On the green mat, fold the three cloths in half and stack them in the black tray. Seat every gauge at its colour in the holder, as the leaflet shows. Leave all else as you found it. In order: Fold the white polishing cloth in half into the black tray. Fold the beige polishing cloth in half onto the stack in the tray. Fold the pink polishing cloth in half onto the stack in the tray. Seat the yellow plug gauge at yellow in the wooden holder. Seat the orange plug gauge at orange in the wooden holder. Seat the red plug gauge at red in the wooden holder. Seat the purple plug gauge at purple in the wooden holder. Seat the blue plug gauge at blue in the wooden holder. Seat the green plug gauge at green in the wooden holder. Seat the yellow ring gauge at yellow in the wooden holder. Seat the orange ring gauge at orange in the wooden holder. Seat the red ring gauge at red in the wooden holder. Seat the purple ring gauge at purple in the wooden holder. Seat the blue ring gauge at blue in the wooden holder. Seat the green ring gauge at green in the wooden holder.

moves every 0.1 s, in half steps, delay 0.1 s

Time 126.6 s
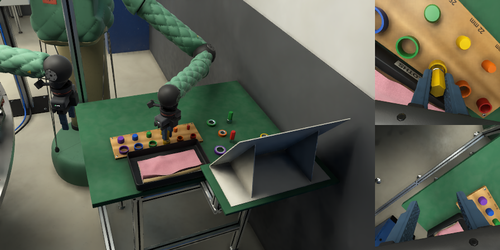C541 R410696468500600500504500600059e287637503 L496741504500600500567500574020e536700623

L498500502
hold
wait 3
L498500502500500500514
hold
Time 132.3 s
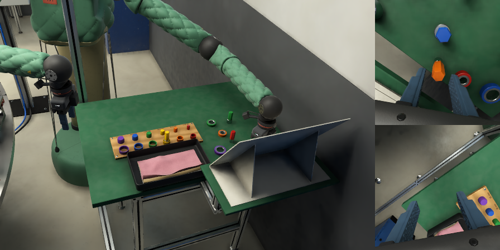C541 R410696468500600500504500600059e286637503 L592738489500600500567500574038e541682606

L498526506
L498524504
L498516502500500500494
L498508502
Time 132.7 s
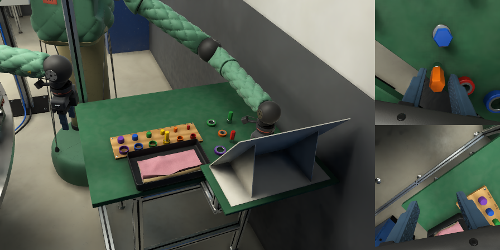C541 R410696468500600500504500600059e286637503 L592744489500600500568500574031e540684606

hold
hold
L496496504500500498489
hold
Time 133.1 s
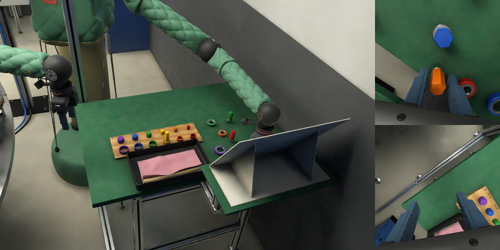C541 R410696468500600500504500600059e286637503 L592744489500600500568500574020e539684606

hold
hold
L498496502500500500490
L498496502500500500490
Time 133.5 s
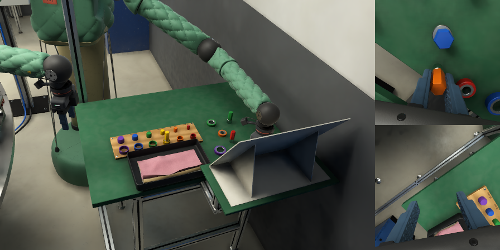C541 R410696468500600500504500600059e286637503 L592744489501600500568500574020e539684606

L498496502500500500490
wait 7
L498490502
L498482502
L498468504
